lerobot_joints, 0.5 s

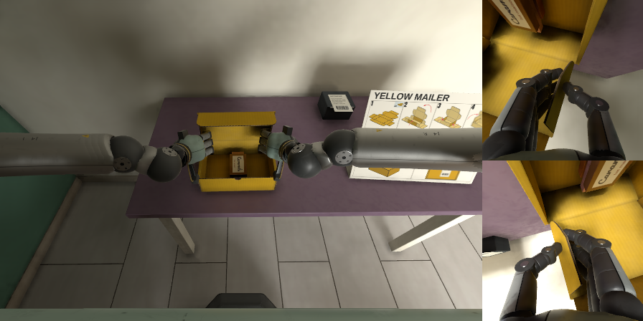R joints 83 45 -107 121 -22 -57 41, 611 -92 150, 81 21 -55, -11 97 22, 0, tips 0 -9 144, 23 8 146, 0 7 147, -23 6 146. L joints 86 50 -112 124 -17 -57 39, 601 123 150, 81 -20 -55, 8 97 -22, 0, tips 0 8 144, 23 -7 147, 0 -8 146, -23 -8 147. Torso joints 718. Base. Head 0 52. Camera 129 0 657, 61 0 -79, 0 -100 0
{"right_j1.pos": 83.1, "right_j2.pos": 45.0, "right_j3.pos": -107.0, "right_j4.pos": 120.9, "right_j5.pos": -22.0, "right_j6.pos": -57.4, "right_j7.pos": 40.8, "right_grip.pos": 0, "right_thumb_x.pos": 0.0, "right_thumb_y.pos": -8.8, "right_thumb_z.pos": 144.1, "right_index_x.pos": 23.0, "right_index_y.pos": 8.3, "right_index_z.pos": 146.2, "right_middle_x.pos": 0.0, "right_middle_y.pos": 6.7, "right_middle_z.pos": 146.5, "right_ring_x.pos": -23.0, "right_ring_y.pos": 6.3, "right_ring_z.pos": 145.7, "left_j1.pos": 86.1, "left_j2.pos": 49.7, "left_j3.pos": -112.3, "left_j4.pos": 123.9, "left_j5.pos": -16.6, "left_j6.pos": -56.8, "left_j7.pos": 38.6, "left_grip.pos": 0, "left_thumb_x.pos": 0.0, "left_thumb_y.pos": 7.6, "left_thumb_z.pos": 144.4, "left_index_x.pos": 23.0, "left_index_y.pos": -7.4, "left_index_z.pos": 147.3, "left_middle_x.pos": 0.0, "left_middle_y.pos": -8.1, "left_middle_z.pos": 146.3, "left_ring_x.pos": -23.0, "left_ring_y.pos": -8.0, "left_ring_z.pos": 146.8, "t1.pos": 717.7, "forward.pos": 0.0, "left.pos": 0.0, "turn_left.pos": 0.0, "pan.pos": 0.0, "tilt.pos": 52.1}

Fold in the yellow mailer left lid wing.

{"right_j1.pos": 84.2, "right_j2.pos": 43.1, "right_j3.pos": -121.7, "right_j4.pos": 121.2, "right_j5.pos": 11.8, "right_j6.pos": -61.3, "right_j7.pos": 18.1, "right_grip.pos": 0, "right_thumb_x.pos": 0.0, "right_thumb_y.pos": 3.3, "right_thumb_z.pos": 139.0, "right_index_x.pos": 23.0, "right_index_y.pos": 0.2, "right_index_z.pos": 142.6, "right_middle_x.pos": 0.0, "right_middle_y.pos": -3.0, "right_middle_z.pos": 141.7, "right_ring_x.pos": -23.0, "right_ring_y.pos": 2.2, "right_ring_z.pos": 143.8, "left_j1.pos": 85.4, "left_j2.pos": 47.3, "left_j3.pos": -125.2, "left_j4.pos": 123.7, "left_j5.pos": 17.8, "left_j6.pos": -61.0, "left_j7.pos": 13.9, "left_grip.pos": 0, "left_thumb_x.pos": 0.0, "left_thumb_y.pos": -6.0, "left_thumb_z.pos": 137.8, "left_index_x.pos": 23.0, "left_index_y.pos": 1.8, "left_index_z.pos": 143.3, "left_middle_x.pos": 0.0, "left_middle_y.pos": -1.4, "left_middle_z.pos": 143.5, "left_ring_x.pos": -23.0, "left_ring_y.pos": 0.2, "left_ring_z.pos": 143.1, "t1.pos": 717.5, "forward.pos": 0.0, "left.pos": 0.0, "turn_left.pos": 0.0, "pan.pos": 0.0, "tilt.pos": 52.1}
